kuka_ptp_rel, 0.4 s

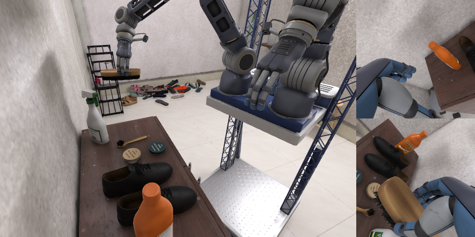R joints 23 31 -28 94 56 72 -131, 636 -392 345, 11 -8 -99, 58 82 0, 44, tips 12 9 105, 18 65 106, 4 65 106, -10 65 103. L joints -2 -6 -12 126 12 23 -19, 600 176 421, 0 0 -100, -100 0 0, 81, tips 13 10 103, 18 -89 104, 3 -89 105, -11 -90 102. Torso joints 637. Camera 991 335 592, -57 -63 -52, -75 66 1

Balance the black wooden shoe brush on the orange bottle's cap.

R: PTP_REL {A1 -9.49, A2 -5.46, A3 3.37, A4 7.86, A5 0.88, A6 -9.99, A7 6.00}
R: GRIP(28.5)
